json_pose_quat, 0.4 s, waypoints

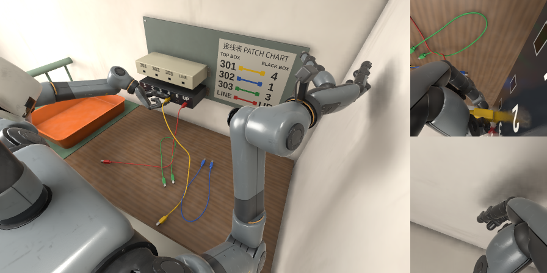R 563 -266 582, 89 37 26, 40 -91 -11, 96, tips 17 -13 122, 29 106 123, 6 107 125, -18 107 121. L 622 308 235, 74 -67 -3, 34 33 88, 2, tips 16 -33 123, 24 -58 125, 6 -45 63, -14 -43 57. Base. Camera 81 -277 733, 61 40 -68, 58 -81 5
{"right": {"position": [0.563, -0.266, 0.582], "rotation": [0.199, -0.603, -0.082, -0.768], "gripper": 0.096, "thumb": [0.017, -0.013, 0.122], "index": [0.029, 0.106, 0.123], "middle": [0.006, 0.107, 0.125], "ring": [-0.018, 0.107, 0.121]}, "left": {"position": [0.622, 0.308, 0.235], "rotation": [0.687, 0.565, 0.442, 0.117], "gripper": 0.002, "thumb": [0.016, -0.033, 0.123], "index": [0.024, -0.058, 0.125], "middle": [0.006, -0.045, 0.063], "ring": [-0.014, -0.043, 0.057]}, "base": [0.000, 0.000, 0.000]}

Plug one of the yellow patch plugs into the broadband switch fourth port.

{"right": {"position": [0.565, -0.266, 0.581], "rotation": [0.200, -0.603, -0.081, -0.768]}, "left": {"position": [0.614, 0.305, 0.234], "rotation": [0.687, 0.565, 0.442, 0.115], "gripper": 0.012, "thumb": [0.018, -0.025, 0.123], "index": [0.026, -0.067, 0.125], "middle": [0.006, -0.044, 0.067], "ring": [-0.014, -0.042, 0.061]}, "base": [0.000, 0.000, -0.001]}
